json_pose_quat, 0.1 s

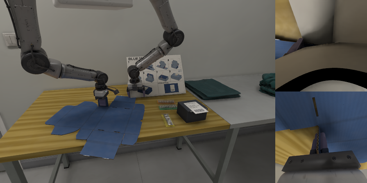R -104 26 27, 0 1 -100, 76 -65 -1, 2. L -100 270 30, -2 14 -99, 59 80 11, 94. Base. Camera 739 -236 480, -78 48 -40, 52 85 -1
{"right": {"position": [-0.104, 0.026, 0.027], "rotation": [0.007, -0.908, -0.419, -0.001], "gripper": 0.002}, "left": {"position": [-0.100, 0.270, 0.030], "rotation": [0.031, -0.308, -0.949, -0.066], "gripper": 0.094}, "base": [0.000, 0.000, 0.000]}

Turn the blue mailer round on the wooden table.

{"right": {"position": [-0.101, -0.002, 0.015], "rotation": [-0.039, -0.905, -0.423, 0.017], "gripper": 0.000}, "left": {"position": [-0.098, 0.292, 0.025], "rotation": [0.032, -0.316, -0.946, -0.064]}}
